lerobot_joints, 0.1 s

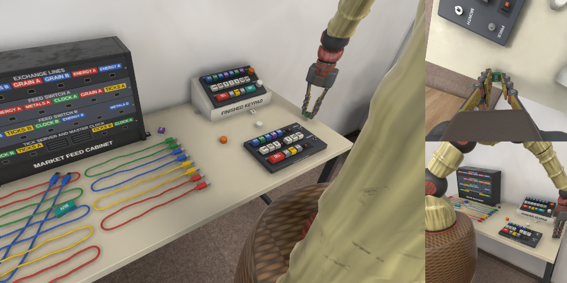R joints 31 38 32 68 1 41 -162, 611 -342 42, 0 1 -100, 77 64 1, 21. Torso joints 303. Base. Camera -57 274 570, 72 -24 -65, -29 -96 3
{"j1.pos": 30.9, "j2.pos": 38.4, "j3.pos": 31.7, "j4.pos": 68.4, "j5.pos": 1.1, "j6.pos": 41.3, "j7.pos": -161.7, "grip.pos": 16, "t1.pos": 302.8, "forward.pos": 0.0, "left.pos": 0.0, "turn_left.pos": 0.0}

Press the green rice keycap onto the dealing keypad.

{"j1.pos": 29.3, "j2.pos": 33.1, "j3.pos": 32.8, "j4.pos": 73.1, "j5.pos": 0.6, "j6.pos": 41.2, "j7.pos": -155.3, "grip.pos": 12, "t1.pos": 302.9, "forward.pos": 0.2, "left.pos": -0.2, "turn_left.pos": 0.0}
